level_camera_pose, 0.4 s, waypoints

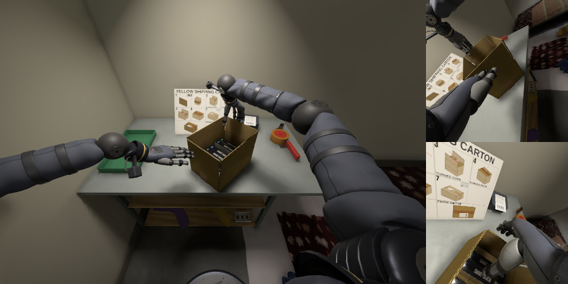R 88 403 620, -10 99 -12, 64 16 75, 90, tips 15 -6 124, 21 99 125, 4 99 125, -13 99 122, -28 100 105. L -164 446 339, 5 100 5, -80 7 -59, 30, tips 56 -104 74, 27 -143 97, 4 -153 102, -18 -145 97, -39 -121 88. Base. Head -19 41. Camera 1397, 0 66 75, 100 0 0
R522601405490599488564516575090t500500500i500500500m500500500r500500500l500500500 L459612335505600505420507441030t500500500i500500500m500500500r500500500l500500500 B500500500 E500500

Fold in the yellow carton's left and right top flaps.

Rt501501500 L458612335506600505420507440030l500498497
